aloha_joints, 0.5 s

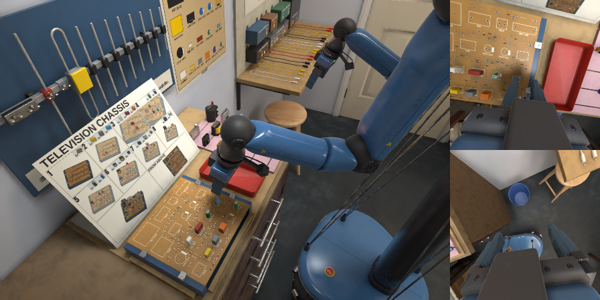R joints -10 -3 122 -3 -102 9, 456 -159 117, 30 0 -96, 0 -100 0, 94. L joints 44 7 108 8 -102 -30, 410 495 104, 25 6 -97, 21 -98 0, 28. Torso joints 811. Base. Camera 64 842 707, 49 -53 -69, -76 -64 -4
[0.773, 0.115, 1.891, 0.140, -1.781, -0.520, 0.29, -0.179, -0.051, 2.121, -0.053, -1.774, 0.157, 1.00, 0.811, 0.000, 0.000, 0.000]

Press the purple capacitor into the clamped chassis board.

[0.481, -0.015, 2.043, 0.073, -1.775, -0.250, 0.29, -0.179, -0.051, 2.121, -0.052, -1.774, 0.157, 1.00, 0.811, 0.000, 0.000, 0.000]
